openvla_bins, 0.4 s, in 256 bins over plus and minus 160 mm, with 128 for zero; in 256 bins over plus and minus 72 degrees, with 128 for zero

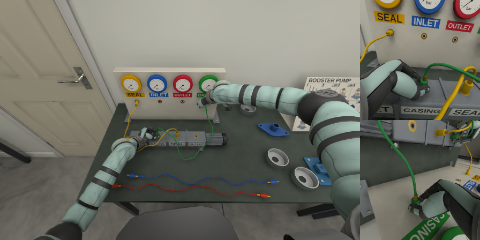R 135 -93 754, 26 -17 95, -88 37 31, 2, tips 21 30 103, 13 51 106, 5 38 53. L -115 75 712, 73 21 65, 33 72 -61, 2, tips 16 -30 103, 14 -52 106, 5 -38 53. Base. Head -6 47. Camera 658, 0 -66 -75

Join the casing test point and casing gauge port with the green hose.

128 127 129 128 128 128 0 128 128 128 128 128 128 128 128 128 128 130 129 128 128 128 0 128 128 128 128 128 128 128 128 128 128 128 128 128 128
